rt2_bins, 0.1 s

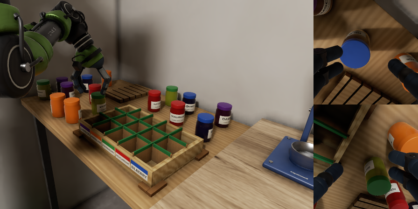R 327 -52 142, 10 14 -98, -60 80 6, 56, tips 0 -37 146, 12 36 146, -12 36 147. L 507 332 143, 0 0 -100, 85 53 0, 56, tips 0 37 145, 12 -36 146, -12 -36 147. Base. Camera -22 -689 380, 67 63 -38, 70 -71 5

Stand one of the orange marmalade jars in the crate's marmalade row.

0 125 137 128 125 128 142 140 128 128 128 128 128 128 128 128 128 128 129 128 128 128 128 141 128 128 128 128 128 128 128 128 128 128 128 128
